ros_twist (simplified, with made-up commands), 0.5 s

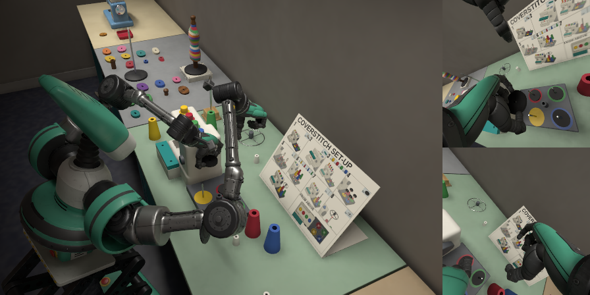R 557 -260 326, 1 0 -100, 100 0 1, 43, tips 15 7 119, 15 86 119, 7 43 74, -10 40 66, -21 39 60. L 451 -191 217, 0 0 -100, -99 -13 0, 30, tips 15 -16 108, 16 -78 108, 6 -46 62, -10 -43 55, -22 -42 50. Base. Camera -128 -870 1008, 53 57 -63, 73 -68 0

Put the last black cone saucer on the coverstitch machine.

right_twist: {linear: {x: 0.000, y: 0.000, z: 0.000}, angular: {x: 0.00, y: 0.00, z: 0.00}}
right_gripper: {position: 0.043}
right_thumb: {thumb_x: 0.000, thumb_y: 0.000, thumb_z: 0.000}
right_index: {index_x: 0.000, index_y: 0.000, index_z: 0.000}
right_middle: {middle_x: 0.000, middle_y: 0.000, middle_z: 0.000}
right_ring: {ring_x: 0.000, ring_y: 0.000, ring_z: 0.000}
right_little: {little_x: 0.000, little_y: 0.000, little_z: 0.000}
left_twist: {linear: {x: 0.000, y: 0.000, z: 0.000}, angular: {x: 0.00, y: 0.00, z: 0.00}}
left_gripper: {position: 0.015}
left_thumb: {thumb_x: 0.000, thumb_y: 0.000, thumb_z: 0.000}
left_index: {index_x: 0.000, index_y: 0.000, index_z: 0.000}
left_middle: {middle_x: 0.000, middle_y: 0.000, middle_z: 0.000}
left_ring: {ring_x: 0.000, ring_y: 0.000, ring_z: 0.000}
left_little: {little_x: 0.000, little_y: 0.000, little_z: 0.000}
cmd_vel: {linear: {x: -0.075, y: -0.115}, angular: {z: 0.353}}
